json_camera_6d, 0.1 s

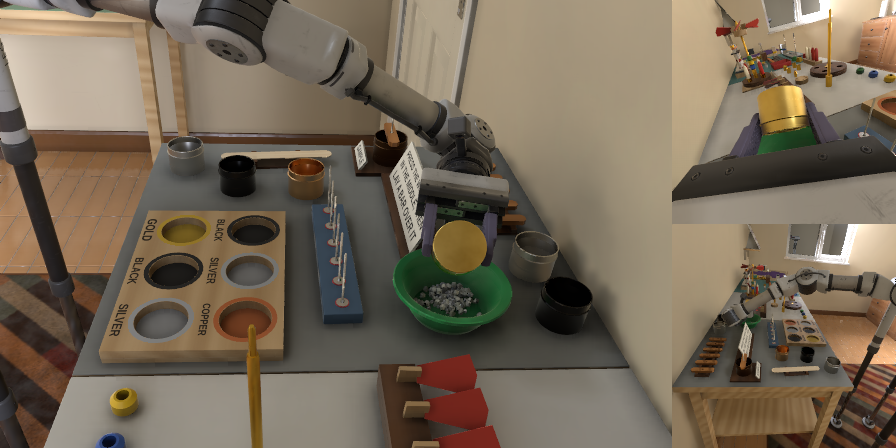R 143 29 698, -21 66 -72, -98 -16 13, 58. Base. Camera 529, 5 -82 -57
{"arm": {"position": [0.143, 0.029, 0.698], "rotation": [0.030, -0.734, -0.679, -0.978, -0.162, 0.132], "gripper": 0.058}, "base": [0.000, 0.000, 0.000]}

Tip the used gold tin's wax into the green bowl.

{"arm": {"position": [0.144, 0.024, 0.695], "rotation": [0.035, -0.762, -0.646, -0.978, -0.159, 0.135], "gripper": 0.054}, "base": [0.000, 0.000, 0.000]}
